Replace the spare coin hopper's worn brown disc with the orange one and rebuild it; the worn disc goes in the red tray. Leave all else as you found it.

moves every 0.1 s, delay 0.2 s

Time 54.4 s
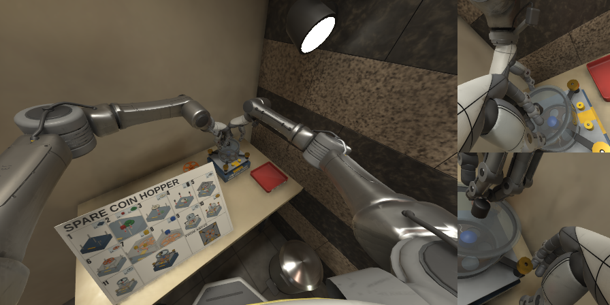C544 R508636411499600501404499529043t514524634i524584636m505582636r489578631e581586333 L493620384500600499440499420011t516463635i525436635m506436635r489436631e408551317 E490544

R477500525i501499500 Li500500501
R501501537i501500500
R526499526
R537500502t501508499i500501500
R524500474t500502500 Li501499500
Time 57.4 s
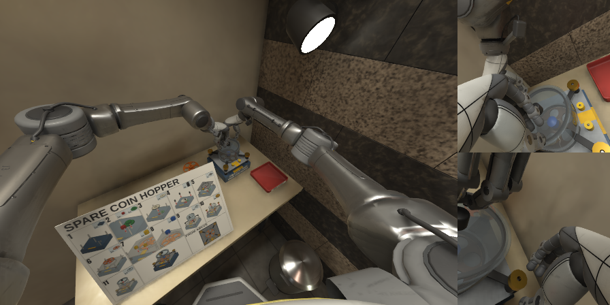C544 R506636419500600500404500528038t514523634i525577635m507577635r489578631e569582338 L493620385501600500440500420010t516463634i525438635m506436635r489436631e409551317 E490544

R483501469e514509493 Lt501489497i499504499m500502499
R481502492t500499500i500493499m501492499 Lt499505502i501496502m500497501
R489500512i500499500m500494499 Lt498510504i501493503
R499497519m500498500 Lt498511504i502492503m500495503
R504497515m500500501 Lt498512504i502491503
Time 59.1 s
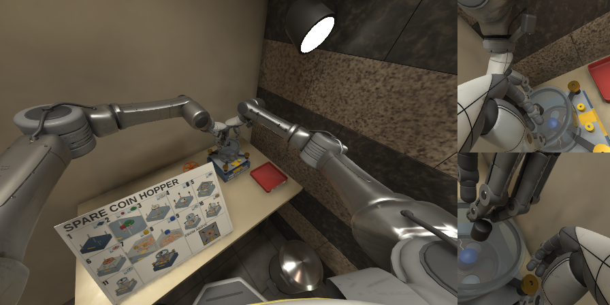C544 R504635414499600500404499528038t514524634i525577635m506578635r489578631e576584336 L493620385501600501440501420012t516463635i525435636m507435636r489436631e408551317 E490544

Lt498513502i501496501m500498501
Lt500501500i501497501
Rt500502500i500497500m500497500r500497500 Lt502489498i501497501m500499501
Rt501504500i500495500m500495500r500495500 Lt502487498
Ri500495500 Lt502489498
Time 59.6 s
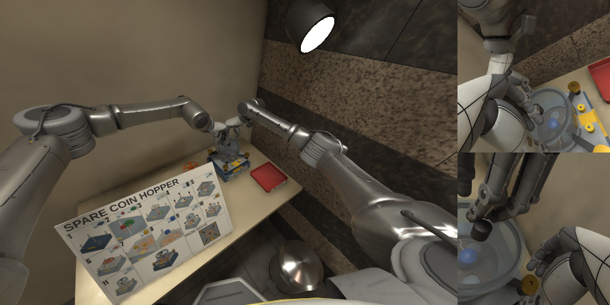C544 R504635414499600500404499528038t514524634i525577635m506578635r489578631e576584336 L493620385502600501440502420024t514475637i525435636m507435636r489436631e407552317 E490544

Rt501504500i500495500m500495500r500495500 Lt501492498i501497500m500499500
R500500500t500503500i500495500m500495500r500495500 Li501498500
Rt500503500i500495500r500495500 Lt502491498
Rt501503500i500494500m500495500r500495500 Lt502491498i500499501m500500501
Rt501504500i500494500m500495500r500495500 Lt502490498
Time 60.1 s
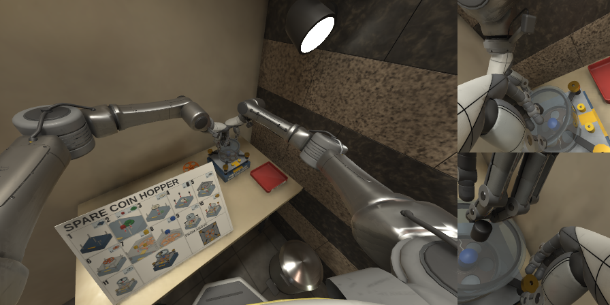C544 R504635414499600500404499528025t515529634i525569636m506570635r489570631e576584336 L493621385502600502440503420016t516467635i526435635m506435635r489436631e407552317 E490544

Rt500499500i500499500m500495500r500495500 Lt502490497
Rm500498500r500495500 Lt502489497i500499501
Rt501510498i499493498m500498499r500495500 Lt502488497m500500501
Rt502522494i498487496m500496498 Lt502487496i499500500
Rt502522494i498487495m500495497 Lt503486496
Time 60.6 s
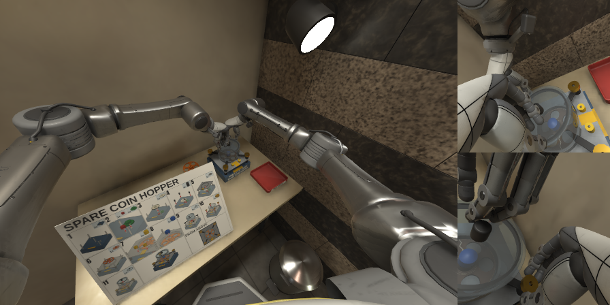C544 R504635414499600500404499528022t515528634i525567636m506565636r489562631e576584336 L493620385502600502440502420015t516467635i525435636m506436636r489436631e407552317 E490544

Rt502521494i498486495m500494497r500499500 Lt503485496
Rt502520494i498485495m500493497 Li500501500
Rt502521494 Lt503484495
R500500500t502522493 Lt503483495
Rt502522493 Lt503482495
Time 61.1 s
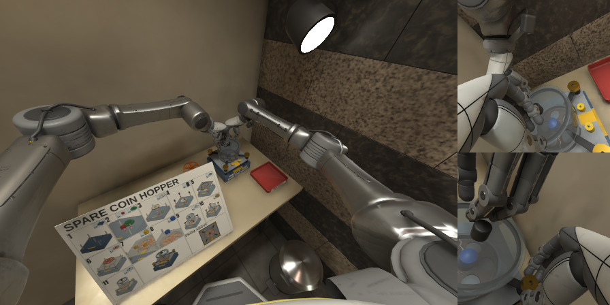C544 R504635414499600500404499528018t515531634i525565636m507565635r489559631e576584336 L493621385502600502440502420015t516466635i525435635m506436635r489436631e407552317 E490544

Rt502523492i497484494 Li500502501m500500501
R500500500t502523492 Lt504481494
R500499500t502524492 Li499502500
R500497500t502524492i498483494m499493497 Lt504481494i499503499
R500496500t502525491 Lm500500499
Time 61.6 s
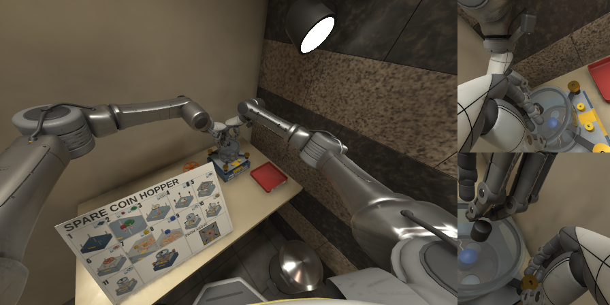C544 R504635414499600500404499528018t515532634i525566636m507565635r489559631e576584336 L493620385502600501440502420013t516464635i525435637m506436636r489436631e407552317 E490544

R500496500t502525491i498482493 Lt499504502
R500495499t502525491m500492497 Lt498512504m501497501
R499494499t502525491i497481493 Lt498512504
R499493500t502526491
R499495500t502527491 Lt499507502i501499501m500498501
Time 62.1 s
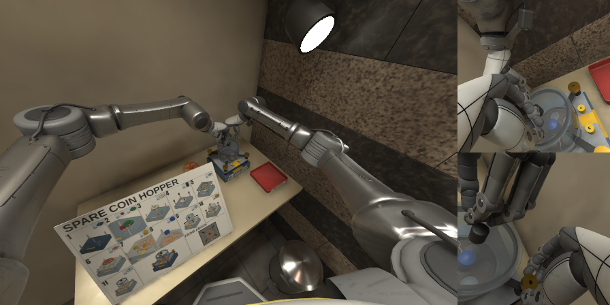C544 R504633414499600500404499528017t516532634i526566636m506565635r489559631e576584336 L493621385502600501440502420002t518456633i524438635m507437635r489436631e407552317 E490544

Rt502527490 Lt498508502m500497501
Rt502527490i496481492 Lt498510502i501498501
Rt502527490 Lt498510502
R500499499t502527490 Lt498511503
Rt502527490 Li501497501
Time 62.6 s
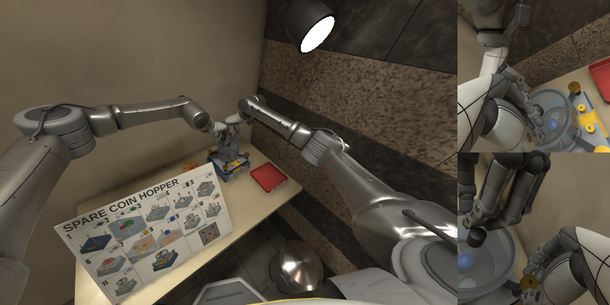C544 R504631414499600500404499528017t516532634i527565636m506565635r489559631e576583336 L493621385502600501440502420005t517458633i525438635m507436635r489436631e407552317 E490544

Rt502527490 Lt498511503m500498502
Rt502527490 Lt498513503
R500500499t502527490 Li500497501
R508500498t502527490 Lt497514503m499498501
R520501496t502527490 Lt497515503i500496501
R533505493500501500500t502527490 Lt497516503
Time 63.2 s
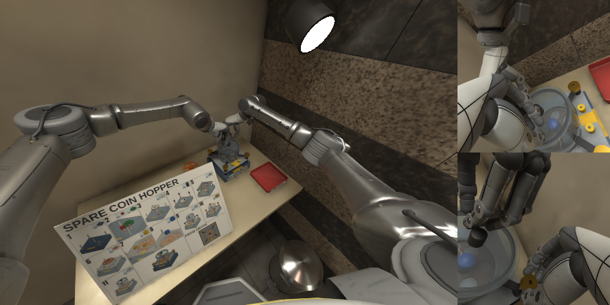C544 R504631413499600500404499528017t516532634i527565636m506565635r489559631e576583336 L493620385501600501440502420005t517458633i525438635m507436635r489436631e407551317 E490544

R542512491t502527490 Lt497516503m500499501
R545521489500501500500t502527490 Lt497517503
R543529487499501500500t502527490 Lt497518503i501496501
R539534486499501500500t502527490i495480492 Lt497518503
R536536487t502527490 Lt497519503i501495501
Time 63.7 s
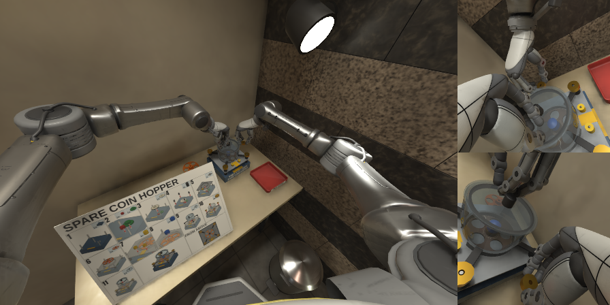C544 R523638409499600501404499529017t516532634i527565636m506565635r489559631e591587330 L493620385501600501440501420006t517459633i525438635m506436635r489436631e407552317 E490544

R531534488t502527490e517511485
R525530490t502527490i497480492 Lt496520503
R514524494t502527490 Li501494502m501499502
R505517498500501499500t502527490
R500510500t502527490 Lt497519503
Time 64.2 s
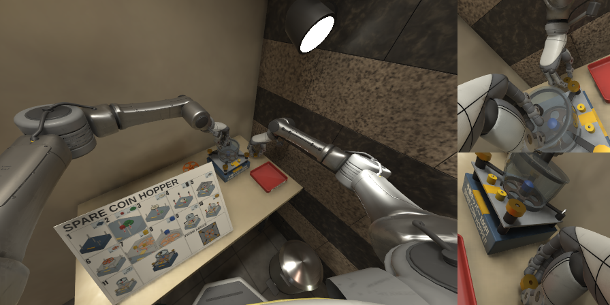C544 R540656403499600500404499529017t516532634i525566636m506565635r489559631e603595321 L493620385501600501440501420010t517462634i525437635m506436635r489436631e407551317 E490544

Rt502527490
Rt502527490m500493497 Lt497515503m500498501
Rt502527490 Lt498513503
Rt501522493i497484494m500494498 Lt501495500
Rt500509498i499494498m500498499 Lt503485498i500496501
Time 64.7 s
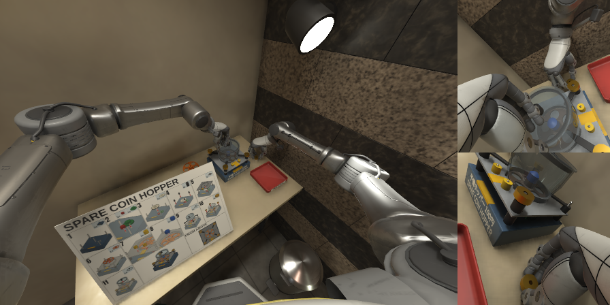C544 R541658403500600500405500530017t516532634i526565636m507565635r489559631e602596321 L493620385501600501440501420025t514478637i525436636m507437635r489436631e407551317 E490544

Rt500499500i500501500m499500500 Lt503485497m500497501
Rm500501500r500501500 Lt502488497
Ri500501500r500502500 Lt502490498
Rt500500499i500502500m500501500 Lt502491498
Rt500499500i500504500m500503500r500503500 Lt502490498
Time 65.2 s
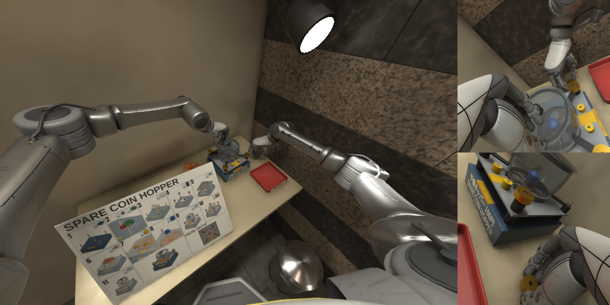C544 R541658404500600500405500530021t515529634i526566636m506566635r489560631e602596321 L493620385502600502440502420016t515468635i525435636m507436635r489436631e407552317 E490544

Rt499495500i500509500m500507500r500508500 Lt502489497i500498501
Rt499492500i500514500m500510500r500511500
R499500500t499491500i499514500m500509500r500511500 Lt502488497i500499501
Rt499493500i498510499m500505500r500510500 Lt502487497
Rt500499500 Lt503486496
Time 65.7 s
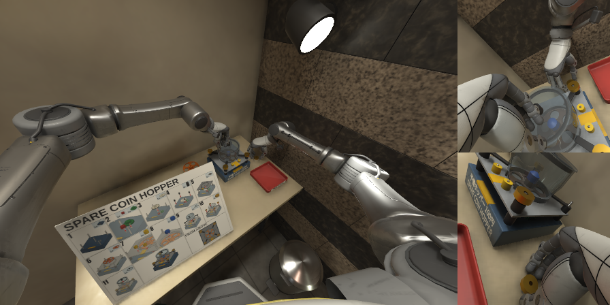C544 R541658404500600500405500530036t514524634i526576636m506574635r489570631e602596321 L493620385502600502440502420016t516467635i525435636m507436635r489436631e407552317 E490544

Rt500503500i500497500 Lt503485496i500500501
Rt501504500i501495501 Lt503484495
Ri501495501 Lt503483495
Lt503483495i501500500
R499499500 Lt503483495i500501499
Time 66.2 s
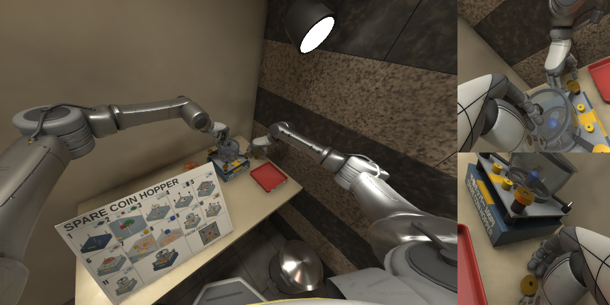C544 R541658404500600500405500530040t514523634i525580636m506577635r489578631e602596321 L493620385502600501440502420015t516466635i525435636m507435636r489436631e407552317 E490544

R498491499500502500500 Li500502499m499500500
R496480497500506500500 Lt503483495
R493473494500514500500 Lt503482495i500504499m500501500
R489472490500522500500
R487472487500526500500 Li500505499m500501500
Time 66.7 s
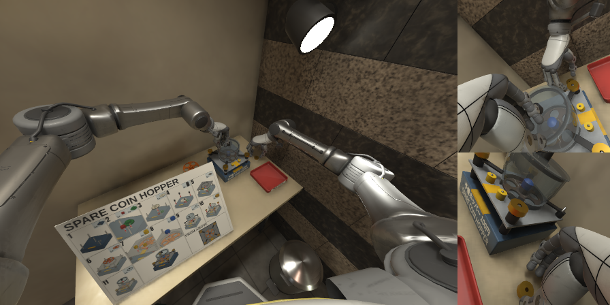C544 R540653403500600500407500536038t514523634i525578636m506577635r489578631e604595320 L493620385501600501440501420015t516465635i525434636m506435636r489436631e407552317 E490544

R486472486500527501500 Lt503482494i499505499
R486473487500528501500 Lm500501500
R486474488499529501500 Lt503482494i499504499
R486476488499531500500 Li499504499
R487479488500531500500
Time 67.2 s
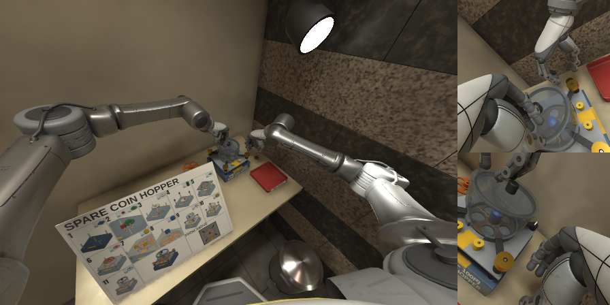C544 R533637396500600501434499575038t514523634i525578636m506577635r489578631e611596315 L493620385501600500440501420011t516463634i525436635m506436635r489436631e407552318 E490544

R487483489500528500500 Lt503482494
R489487490499524500500
R490493491499524499500 Li500499500
R490499492499526499500 Lt503483495
R492505494499520499500 Li500498501
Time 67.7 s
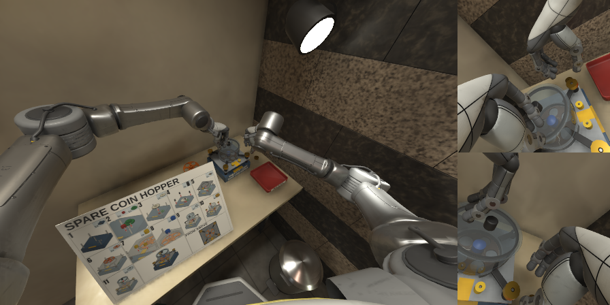C544 R527627390499600501479499598038t514523634i525578636m506577635r489578631e604602316 L492621385500600500440500420008t516462634i524440635m506437635r489436631e408552318 E490544

R495510496499510499500 Li500498501
R499509499499504499500 Lt503484495i500497501
R501505500
R500502501500500500500 Li501496501
Lt503485495
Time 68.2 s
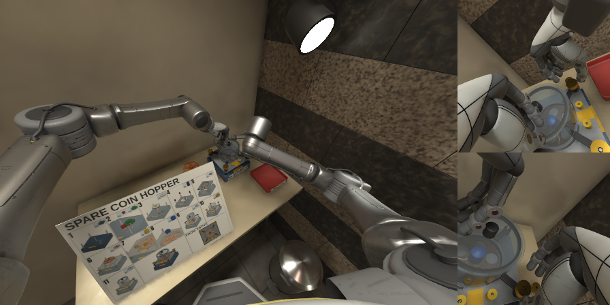C544 R524629387500600500504500600038t514523634i525578636m506577635r489578631e595607317 L493621385500600500440500420008t517462634i524439635m506437635r489436631e408552318 E490544

R501502501 Li501496501m501499501
R502507501
R502513502 Li501496501
R501515502 Lt503486496i501495502
R501512502
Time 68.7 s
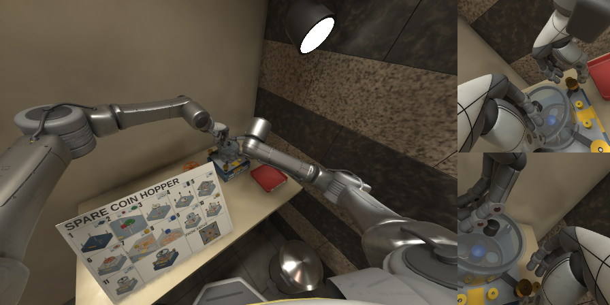C544 R524631387500600501504499600038t514523634i525578636m506577635r489578631e595608317 L493621385500600500440500420008t517461634i525438635m507437635r489436631e408552318 E490544

R501508501 Lm500498502
R502505500
R512503491 Lt503486496i501494502
R519501482 Lt503487496m499497501
R498500486e502502497 Li501493502
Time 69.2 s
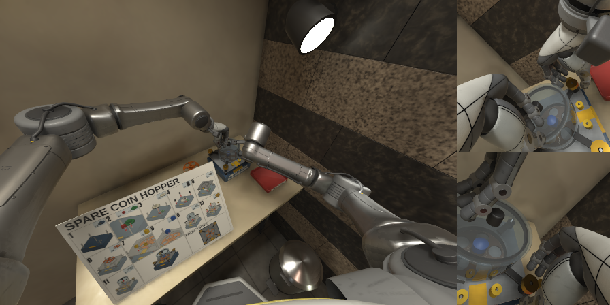C544 R525636387500600501503499600038t514523634i525578636m506577635r489578631e596610315 L493621385500600500440500420008t517462634i525438635m507438635r489436631e408552318 E490544

R468501498i499495499e475501513 Lm499496501
R466501519i500490499 Lt502488496i501492502
R484501534i500490498
R516500529i500498500 Lt502488497i501491502m500497502
R537500510i500501500 Lm501498502
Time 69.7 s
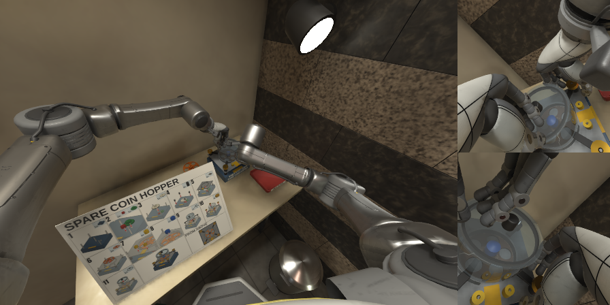C544 R520636387500600500504500600038t514523634i524577635m506579636r489578631e593611316 L493621385500600500440500420009t517462634i525438635m506436635r489436631e408552318 E490544

R536501485 Lt502489497
R518501468t502510500e524505482
R485501473t501503500i500501500 Lt502490497
R460500493
R463501518 Lt502490497i502492502
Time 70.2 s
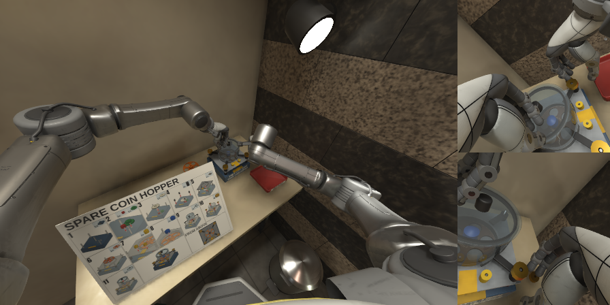C544 R530636384500600501504499600038t514524634i525579635m506578636r489578631e600610312 L492621385500600500440500420009t516462634i525437635m506437635r489436631e407552318 E490544

R484501534i501491499
R517500529i500498500
R537500510e526492493
R536500485e532499483 Lt502490498
R517501468t502510499i500501500e523505482 Lt502491498i501494503
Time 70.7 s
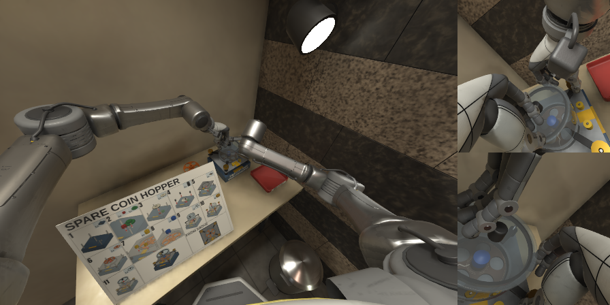C544 R524636392500600500504500600045t513516635i525576635m506578636r489578631e593609318 L493620385501600500440501420010t517462634i525436635m507436635r489436631e409552318 E490544

R484502473t500503500
R460501492 Li501494502
R464501518t500499500 Lt502490497
R484501534i500492499
R516500529i500498500 Li501492502
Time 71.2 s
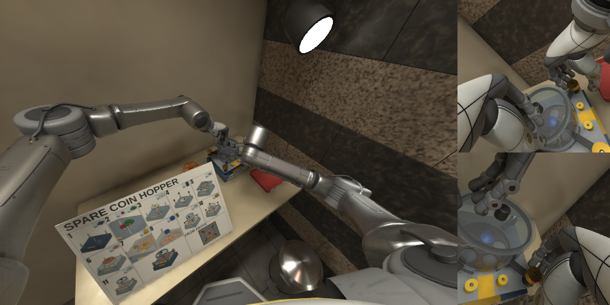C544 R520636385500600501504499600039t514525634i525579635m506580636r489578631e592611316 L492620385500600500440500420011t516463635i525437636m507436636r489436631e407552318 E490544

R536500510e526492493
R536500485i500501500 Lm499499501
R518500468t502510499 Li501493501
R484501472t501503500 Lt502491497
R460501492 Lm500499500
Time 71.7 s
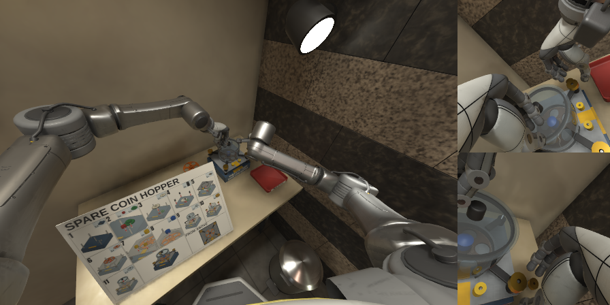C544 R530636387500600501504499600039t514522634i525577635m506578636r489578631e599608314 L492621385501600501440501420011t516463635i525437636m506436636r489436631e407552318 E490544

R463501518i501494500
R483501534i501491499e480489520 Lm500499501
R516500529i500498500e506487508 Lt502490498
R537500510 Lt502490498
R536500485
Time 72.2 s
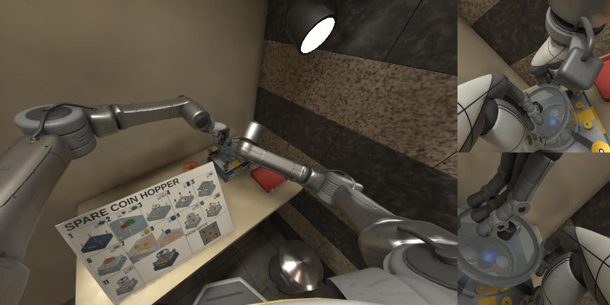C544 R521636391500600500504500600037t514524634i525577635m506578636r489578631e592609318 L493620385501600500440501420012t516463634i525436635m506435635r489436631e408552318 E490544

R517500468t502510499i500501500 Li500495502m501501501
R484501473t501503500
R460501492 Li500495502
R463501517t500499500e468496521
R484501534i500492499
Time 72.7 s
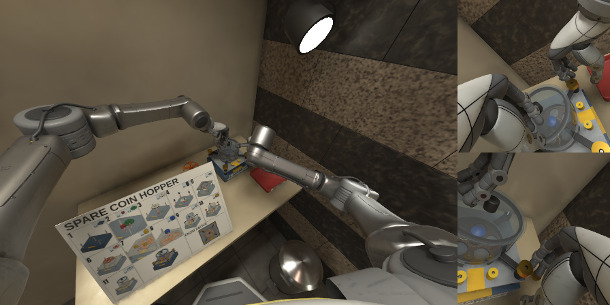C544 R526636383500600501504499600041t514525634i524586636m506578636r489578631e599611312 L492621385500600500440500420011t516463635i525436635m507437635r489436631e407552318 E490544

R516500529i500498500
R536500510 Lm500498500
R536500485i500501500
R520500468t502510499 Li501496501
R505501472t501503500e513505488
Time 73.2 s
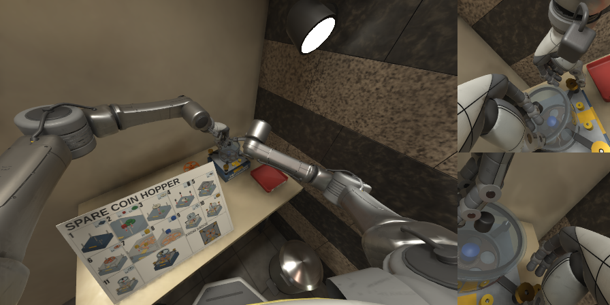C544 R530636389500600501504499600040t514521634i525577635m506578636r489578631e599609314 L493620385501600501440501420011t516463635i525436636m507436635r489436631e407552318 E490544

R500500488 Lm499500500
hold
Lt502490497m500501500
R497501501 Li501496501
R479501501i501499500
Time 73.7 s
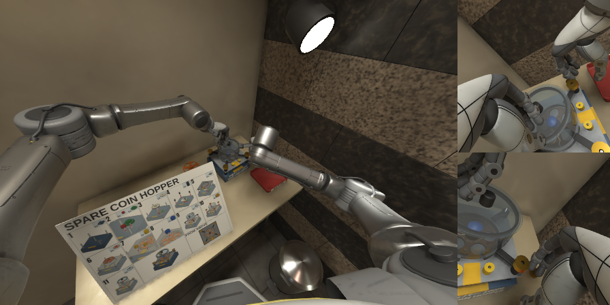C544 R531636382500600501504499600038t514524634i525578635m506578636r489578631e603610311 L493620385501600500440501420011t516463635i525436636m506436635r489436631e407552318 E490544

R459501504
R462501519i502494500
R484501534i501491500 Li501496502
R516499529i500498500e506488506 Lt502489497
R537500510i500501500e527491493 Lt502489497
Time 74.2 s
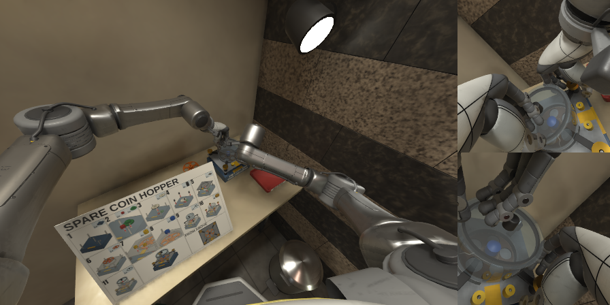C544 R520636387500600500504500600038t514524634i525578636m506579636r489578631e592611316 L493620385501600500440500420011t516464635i525436635m507437635r489436631e408552318 E490544

R536500485
R519501467t502510499 Li500497501
R485501472 Li500497501
R461500492t500501500
R463501517t500499500i500494499
